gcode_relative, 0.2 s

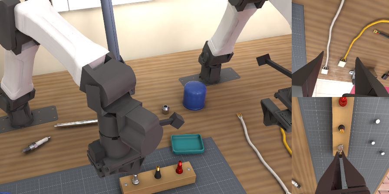R 396 -64 73, 0 -1 -100, 98 19 0, 9. L 396 295 110, 0 2 -100, 5 100 2, 75. Camera 848 -198 647, -74 26 -62, 33 94 -1

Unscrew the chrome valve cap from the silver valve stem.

T1 G91 G1 X-1.1 Y-0.4 Z0.0 A-0.2 B0.3 C23.0 S0.0
